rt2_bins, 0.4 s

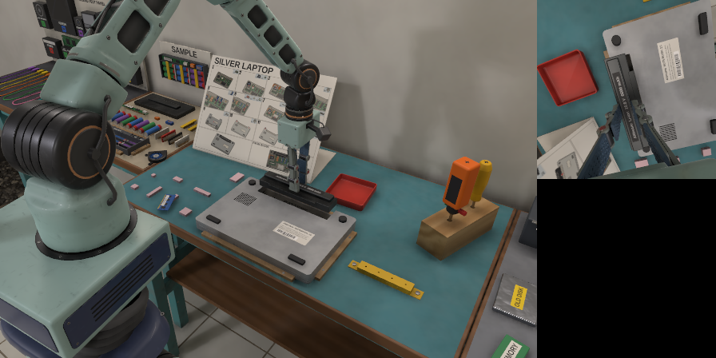R 545 -116 84, 0 -1 -100, -99 12 -1, 23. Base. Camera -277 -503 709, 72 41 -56, 49 -87 -2

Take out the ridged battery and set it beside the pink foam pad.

0 128 148 135 128 128 162 255 128 128 128
